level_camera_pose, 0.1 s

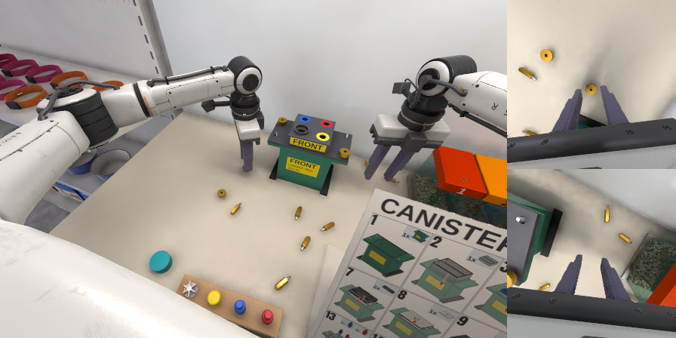R 325 431 361, 0 100 0, 99 0 -12, 39. L -21 468 445, 0 100 0, -21 0 98, 40. Base. Head 23 49. Camera 509, 0 75 66, 100 0 0
R581608340500600500599500488039 L495617361500600500479500598040 B500500500 E500500

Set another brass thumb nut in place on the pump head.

L495621361
